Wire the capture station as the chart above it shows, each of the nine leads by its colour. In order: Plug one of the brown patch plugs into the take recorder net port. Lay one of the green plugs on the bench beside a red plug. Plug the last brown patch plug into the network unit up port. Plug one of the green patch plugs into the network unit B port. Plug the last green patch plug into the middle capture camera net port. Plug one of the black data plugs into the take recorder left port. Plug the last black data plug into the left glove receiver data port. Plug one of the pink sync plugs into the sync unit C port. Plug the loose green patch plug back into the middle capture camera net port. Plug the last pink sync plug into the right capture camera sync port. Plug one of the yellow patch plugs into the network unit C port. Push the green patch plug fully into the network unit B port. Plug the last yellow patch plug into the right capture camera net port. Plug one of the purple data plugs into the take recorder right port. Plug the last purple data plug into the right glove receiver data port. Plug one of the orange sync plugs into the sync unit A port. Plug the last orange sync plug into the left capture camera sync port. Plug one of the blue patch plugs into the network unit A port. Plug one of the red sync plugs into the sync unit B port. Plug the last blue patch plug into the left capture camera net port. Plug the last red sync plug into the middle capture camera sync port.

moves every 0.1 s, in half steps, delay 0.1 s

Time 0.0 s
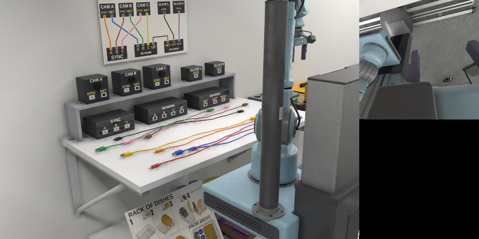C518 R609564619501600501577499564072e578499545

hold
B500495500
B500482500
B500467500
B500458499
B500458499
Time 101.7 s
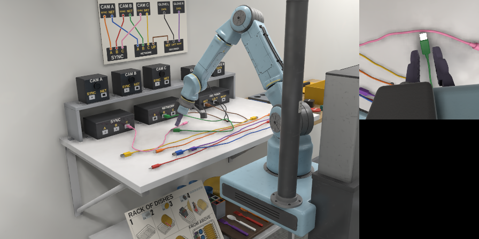C518 R490629627459591507518500598021e559522599

R498522500
R500526500
R500524500
R500520500
R500516500
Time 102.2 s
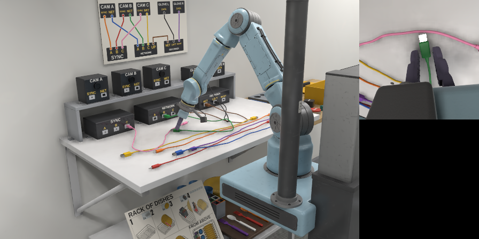C518 R489634627459591507518500598021e557524601

R500510500
hold
hold
R500500500500498500478
hold
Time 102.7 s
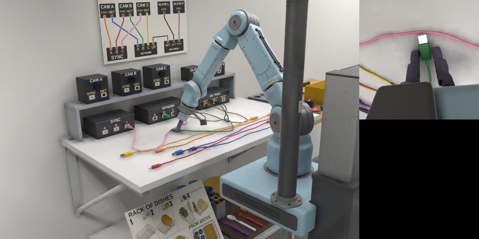C518 R489636627459591507518500598021e556526602

hold
hold
hold
hold
R500498500500502500500
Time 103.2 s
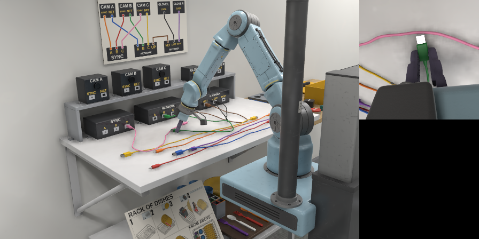C518 R489636628458591507517500599014e556526603

R498482500500504500500
R496464500500508500500
R492444500500520500500
R484430501502530500500
R474420500502534500500
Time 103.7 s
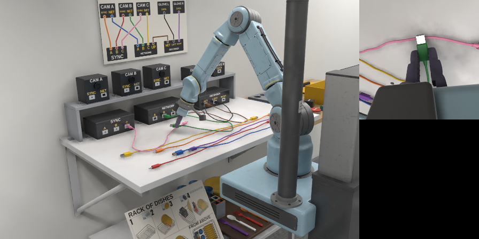C518 R489629628459591510525500597014e556521597

R468420500500536500500
R460418502500538500500
R452416501500540498500
R441422512500538498500
R431430526502534500500
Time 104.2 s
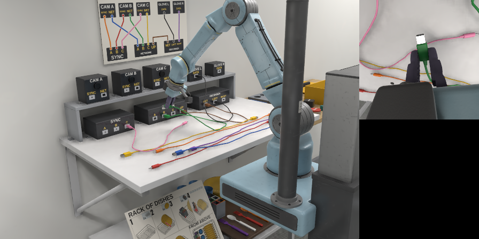C518 R479606628465591524557500582014e548512574

R425448547502530500500
R420464563500522500500
R426484571500514500500
R436496572500508500500
R453502555500504500500
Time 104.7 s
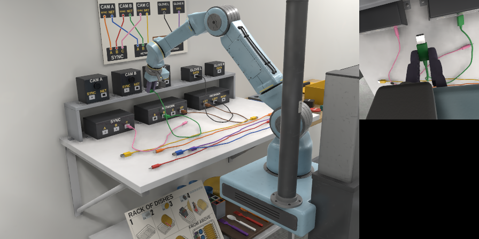C518 R459594641473591532576500565014e532521575

R468502538
R483500519
hold
hold
hold
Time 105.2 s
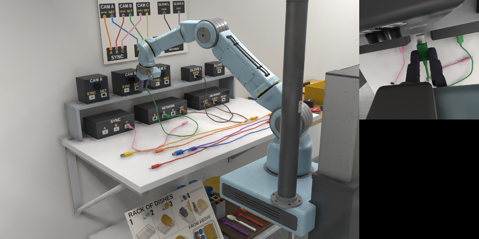C518 R451594651473591532577500564014e525530581

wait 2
R498500502
R494500504
R494502506
R496502506
R496500506
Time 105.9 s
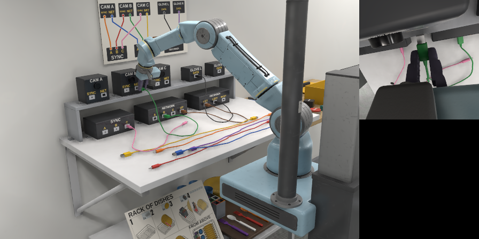C518 R451594651473591532577500564014e524530582

R494498506
R492500506
R492500506
R494500508
R494500508
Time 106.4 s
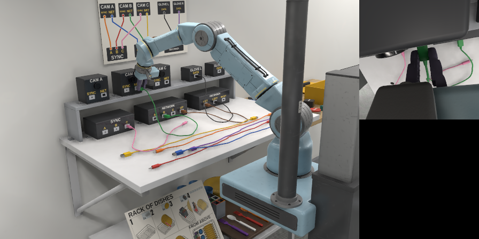C518 R449594653473591532577500564014e523533584

R493500510
R491500511502500502500
R491500511
R489500513
R489500515
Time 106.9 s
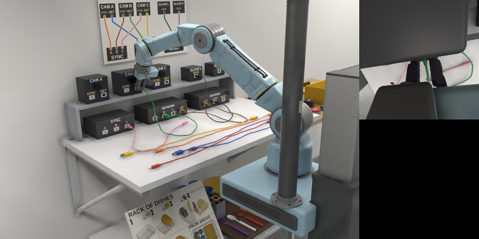C518 R448594654474591532577500564014e522535585

R491500513
hold
hold
R494502506
R498502504502500502510
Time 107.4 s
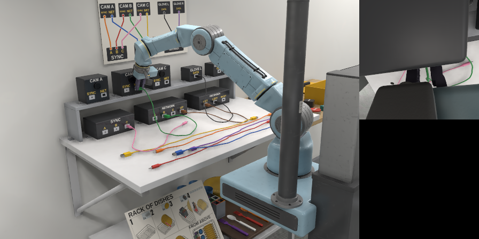C518 R448594655474591532577500564014e521536586

R500502502502500502507
hold
hold
R502496500
R506482494
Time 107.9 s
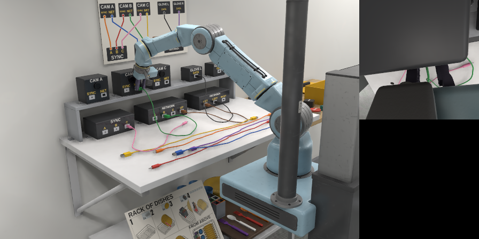C518 R447594655473591533577500564022e522535585

R515468485500504500500
R538462470500514500500
R564468458500526498500
R578476457500532498500
R582486465500536500504
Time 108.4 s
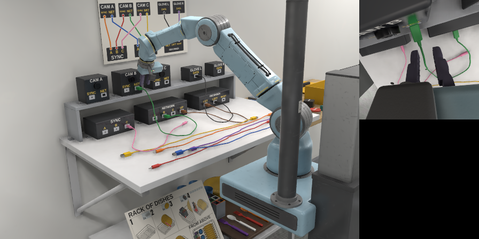C518 R455587649477591535583500555022e527525577

R581500483500538500500
R578512497500538498500
R571524512500538498500
R567532520500538498500
R566534526500536500500
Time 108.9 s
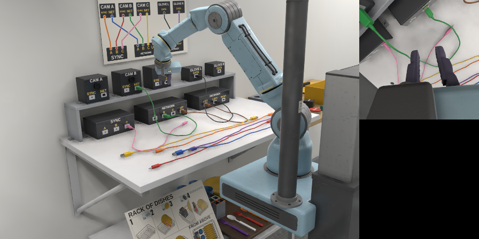C518 R477588645490591541597500523026e534516567

R564542526500538500500
R558558525500538500500
R549576523500536498500
R537590520500532498500
R525598515500526500500
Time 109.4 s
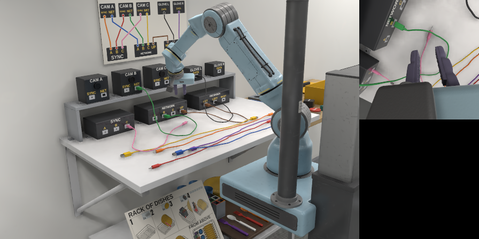C518 R493602652505591542599500488026e530519569

R511596509500518500500
R502588506500514500500
R498568504500510500500
R498544502500506500500
R500522502
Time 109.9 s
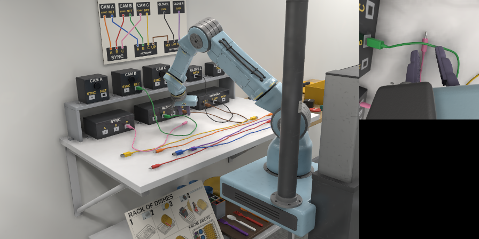C518 R496626654512591540596500471026e518531574

hold
hold
hold
hold
R496510500500496500500
R494522500500494500500
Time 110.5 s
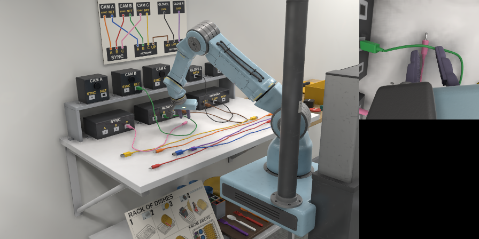C518 R496629655512591540595500470026e517533575

R496526500
R500524500500498498500
R500520500
R500516500
R500510500
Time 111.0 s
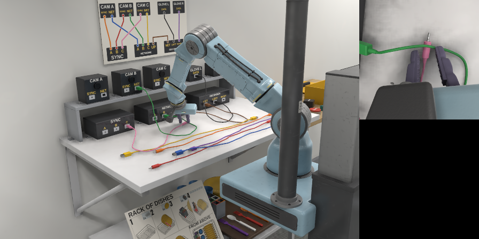C518 R495635655512591541596499473026e515536577

hold
hold
R500500500500500502474
hold
R500500500500500500500
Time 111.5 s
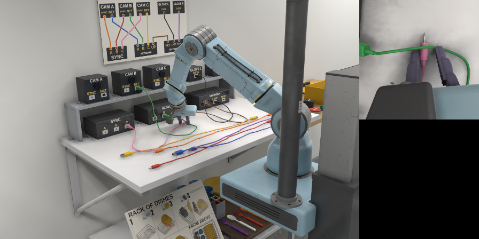C518 R495636655511591541596500473025e515537577

hold
hold
hold
R498504498
R495494488500496500500
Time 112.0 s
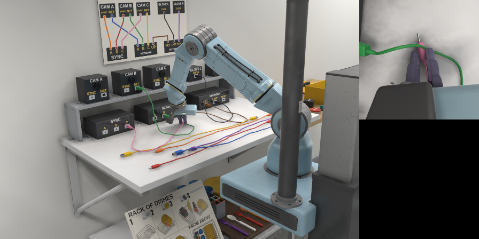C518 R496636655512591541596500473011e515537577

R493482478500492500500
R497464484500482500500
R502452496500472500500
R504448500498466500500
R502444500498462500500
